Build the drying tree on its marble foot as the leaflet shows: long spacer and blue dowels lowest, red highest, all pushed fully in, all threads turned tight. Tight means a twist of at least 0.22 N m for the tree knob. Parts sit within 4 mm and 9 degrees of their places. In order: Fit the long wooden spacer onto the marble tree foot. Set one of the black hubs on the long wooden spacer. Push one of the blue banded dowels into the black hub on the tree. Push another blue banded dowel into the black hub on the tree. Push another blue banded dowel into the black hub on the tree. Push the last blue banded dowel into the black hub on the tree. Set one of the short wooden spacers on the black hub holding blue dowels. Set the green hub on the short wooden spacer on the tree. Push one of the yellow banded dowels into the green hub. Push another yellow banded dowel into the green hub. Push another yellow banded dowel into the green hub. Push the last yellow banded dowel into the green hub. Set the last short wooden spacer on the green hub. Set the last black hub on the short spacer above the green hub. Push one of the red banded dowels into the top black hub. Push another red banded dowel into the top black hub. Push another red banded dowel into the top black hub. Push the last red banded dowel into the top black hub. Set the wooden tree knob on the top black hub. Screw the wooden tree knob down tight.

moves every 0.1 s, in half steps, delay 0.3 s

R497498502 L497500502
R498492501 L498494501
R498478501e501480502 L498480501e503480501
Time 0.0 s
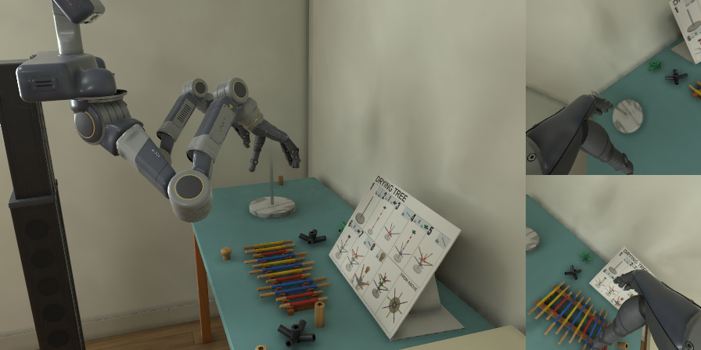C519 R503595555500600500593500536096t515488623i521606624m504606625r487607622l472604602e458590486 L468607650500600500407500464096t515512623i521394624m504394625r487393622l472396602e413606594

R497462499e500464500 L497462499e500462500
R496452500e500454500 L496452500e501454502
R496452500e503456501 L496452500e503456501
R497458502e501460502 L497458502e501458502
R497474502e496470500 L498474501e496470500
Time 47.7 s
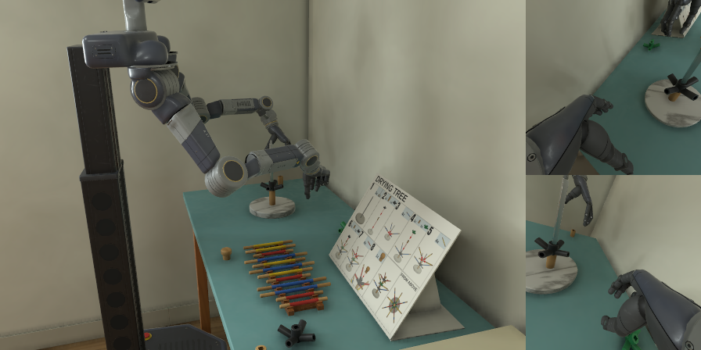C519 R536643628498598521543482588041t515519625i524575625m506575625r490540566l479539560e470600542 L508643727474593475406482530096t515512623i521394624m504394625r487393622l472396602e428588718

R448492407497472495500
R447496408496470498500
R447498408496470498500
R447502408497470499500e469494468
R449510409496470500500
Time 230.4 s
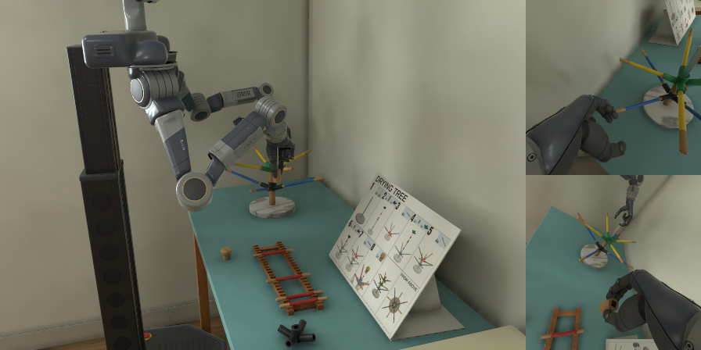C519 R506610593502600498519501598017t516529624i524561625m506561625r490543556l478542551e453603526 L508628728473593476407481532043t515482625i524424625m506424625r490460566l479461560e428584721

R493470596502478499500
R494472597502478499500e564468567
R492472598503478501500
R492474598503478501500
R495476596502478499500
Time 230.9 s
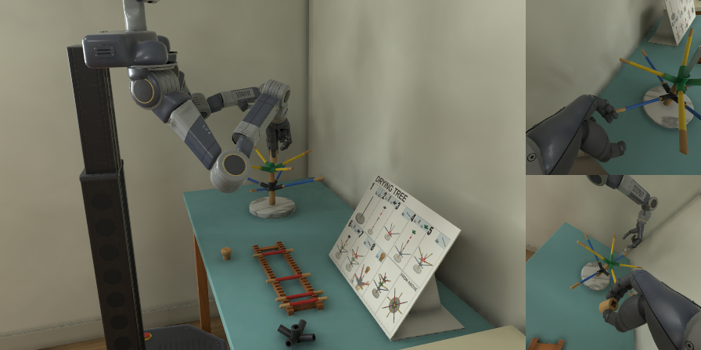C519 R505602620502600498498502600017t516529624i524561625m506561625r490543556l478542551e475593535 L508628728473593476407481532043t515482625i524424625m506424625r490460566l479461560e428584721

R495476596502480499500
R494476597502480499500
R495478596502480499500
R496480594502482499500e518450583
R496486589502484499500e509452581
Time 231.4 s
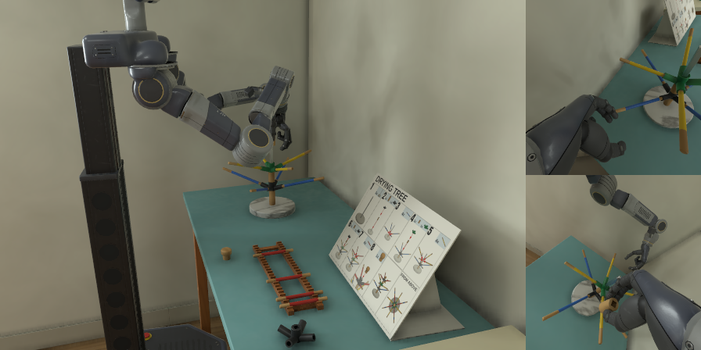C519 R503596647502600499477501597017t516529624i524561625m506561625r490543556l478542551e489582557 L508628728473593476407481532043t515482625i524424625m506424625r490460566l479461560e428584721

R496496578502486499500e500464573
R495508561502488499500e491478559
R497522534e492494533
R499528510502498499500
R499520498
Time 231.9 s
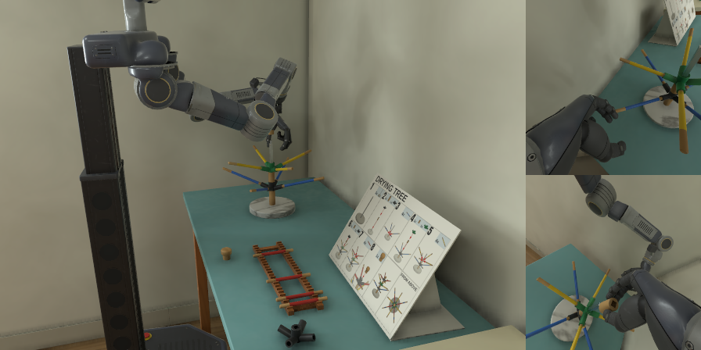C519 R502593672502600499462501593017t516529624i524561625m506561625r490543556l478542551e493569579 L508628728473593476407481532043t515482625i524424625m506424625r490460566l479461560e428584721

hold
hold
hold
hold
hold
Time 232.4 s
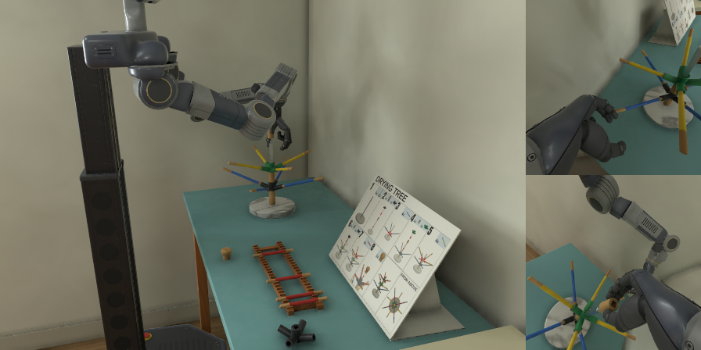C519 R502598675502600500460501592017t516529624i524561625m506561625r490543556l478542551e491570583 L508628728473593476407481532043t515482625i524424625m506424625r490460566l479461560e428584721

hold
hold
hold
R499498494t500511497i499495499
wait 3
R498500497
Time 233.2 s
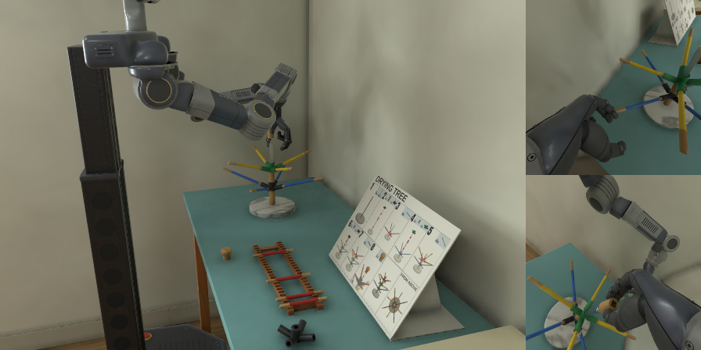C519 R502598675502600500460501592017t516529624i524561625m506561625r490543556l478542551e491570583 L508628728473593476407481532043t515482625i524424625m506424625r490460566l479461560e428584721

R499504494503500501500
R499506494
R499504494
R498504497
R498506497
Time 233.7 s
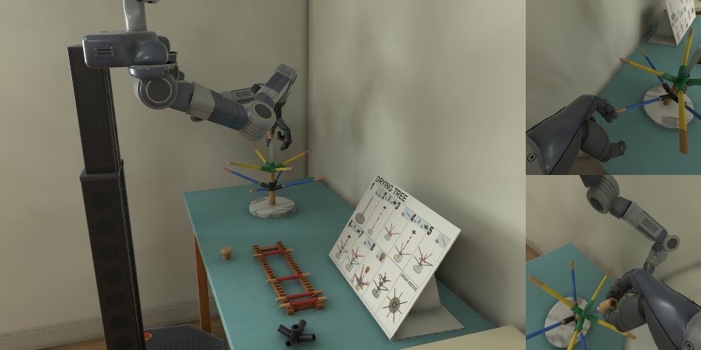C519 R502598675502600501460500592017t515529624i524561626m506562625r490543556l478542551e491571582 L508628728473593476407481532043t515482625i524424625m506424625r490460566l479461560e428584721

R496506498
R498506497
R498506497
R498508497
R498510497
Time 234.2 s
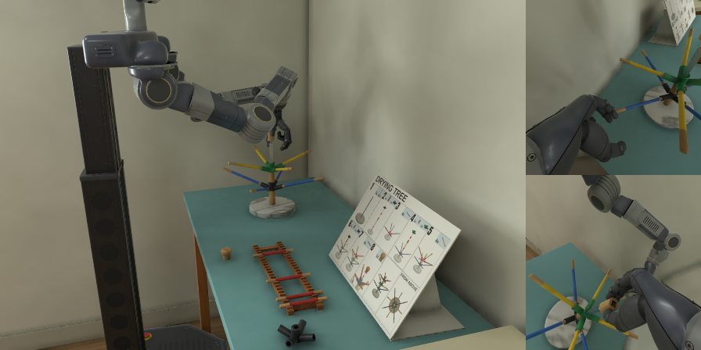C519 R503600674502600501460500592017t515529624i524561626m506562625r490543556l478542551e491572582 L508628728473593476407481532043t515482625i524424625m506424625r490460566l479461560e428584721

R498510497
R498508497
R499508498
R499508498
R498506497
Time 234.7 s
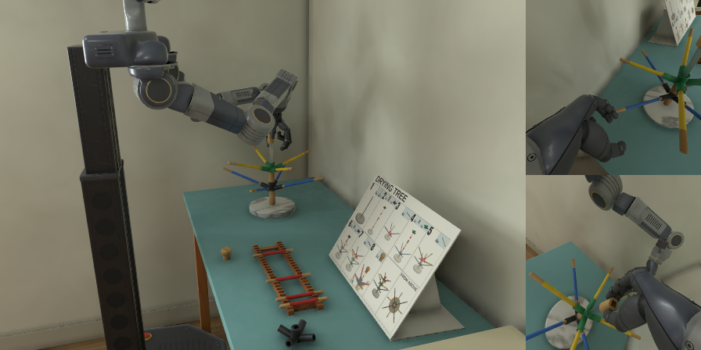C519 R502602674502600501460500592017t515529624i524561626m506562625r490543556l478542551e490573581 L508628728473593476407481532043t515482625i524424625m506424625r490460566l479461560e428584721

R498508497
R498510497
R498508497
hold
hold
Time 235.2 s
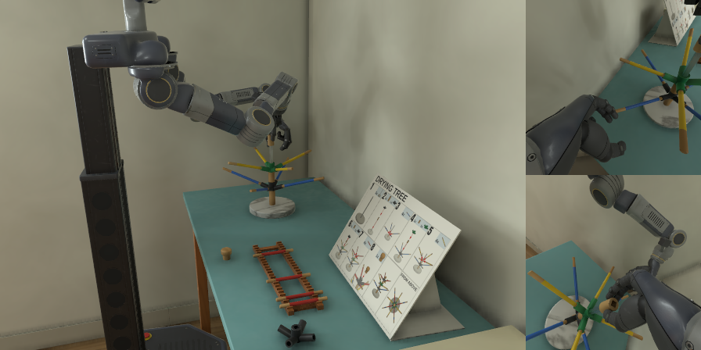C519 R502605675502600501460500592017t515529624i524561626m506562625r490543556l478542551e490574581 L508628728473593476407481532043t515482625i524424625m506424625r490460566l479461560e428584721

hold
R498518497t502510497
R499540498498500501500
R499554498
R499556498498502501500
